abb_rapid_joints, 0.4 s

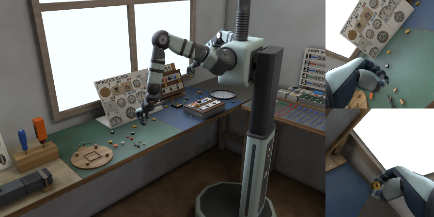R joints 102 33 2 54 -6 -11 -20, 634 -471 110, 1 1 -100, 98 -20 1, 16, tips 12 24 104, 20 53 106, 5 52 105, -9 35 48. L joints 125 33 -34 114 -42 16 -58, 410 398 110, 0 0 -100, -98 19 0, 11, tips 13 -27 104, 20 -50 105, 5 -51 105, -8 -36 47. Torso joints 815. Base. Camera -507 1459 800, 55 -74 -40, -81 -59 -2
T_ROB_R: MoveAbsJ [101.8,32.8,1.5,54.5,-6.3,-10.5,-19.7], vmax, fine, tool0;
T_ROB_R: g_MoveTo 15.7;
T_ROB_R: Set_thumb [12.1,24.2,104.3];
T_ROB_R: Set_index [20.2,53.3,105.7];
T_ROB_R: Set_middle [5.3,51.6,104.7];
T_ROB_R: Set_ring [-8.6,35.0,47.7];
T_ROB_L: MoveAbsJ [124.6,33.0,-33.6,113.8,-42.2,16.0,-57.7], vmax, fine, tool0;
T_ROB_L: g_MoveTo 10.9;
T_ROB_L: Set_thumb [13.3,-27.0,103.9];
T_ROB_L: Set_index [19.5,-49.6,105.0];
T_ROB_L: Set_middle [5.3,-51.4,104.7];
T_ROB_L: Set_ring [-8.3,-35.8,47.0];
Set_torso [814.9];
Set_base [0.0,0.0,0.0];

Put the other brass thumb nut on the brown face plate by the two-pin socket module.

T_ROB_R: MoveAbsJ [102.5,32.9,1.3,55.5,-6.3,-10.0,-19.9], vmax, fine, tool0;
T_ROB_R: g_MoveTo 0.9;
T_ROB_R: Set_thumb [13.6,35.5,101.3];
T_ROB_R: Set_index [18.7,46.3,103.3];
T_ROB_R: Set_middle [5.2,48.1,103.2];
T_ROB_R: Set_ring [-8.6,36.0,46.9];
T_ROB_L: MoveAbsJ [124.8,33.1,-33.9,114.2,-42.6,16.1,-58.2], vmax, fine, tool0;
T_ROB_L: g_MoveTo 0.0;
T_ROB_L: Set_thumb [14.3,-40.0,99.8];
T_ROB_L: Set_index [18.7,-43.1,102.9];
T_ROB_L: Set_middle [4.9,-45.8,102.7];
T_ROB_L: Set_ring [-8.3,-35.9,47.0];
Set_base [-4.7,3.4,-0.9];
